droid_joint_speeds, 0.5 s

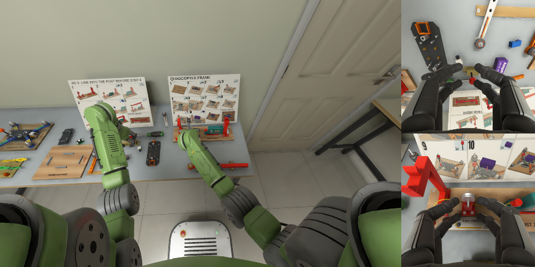R joints -33 -8 55 48 136 68 -72, 620 47 47, 70 3 -72, 4 -100 0, 32, tips 18 -23 146, 18 24 147, -18 24 146, -18 -24 146. L joints 20 -11 67 60 131 133 21, 519 360 115, 18 7 -98, -2 100 6, 21, tips 18 19 147, 18 -18 147, -18 -19 146, -18 19 147. Torso joints 722. Base. Head -2 54. Camera 107 -1 740, 59 -2 -81, -3 -100 0

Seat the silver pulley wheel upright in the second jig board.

[0.04, 0.07, 0.06, -0.08, 0.07, 0.18, -0.16, 0.75, 0.000, 0.000, 0.000, 0.000, 0.000, 0.000, 0.000, 0.000, 0.000, 0.000, 0.000, 0.000, 0.00, 0.00, 0.00, 0.00, 0.00, 0.00, 0.00, 0.83, 0.000, 0.000, 0.000, 0.000, 0.000, 0.000, 0.000, 0.000, 0.000, 0.000, 0.000, 0.000, 0.000, 0.000, 0.000, 0.000, 0.00, 0.00]
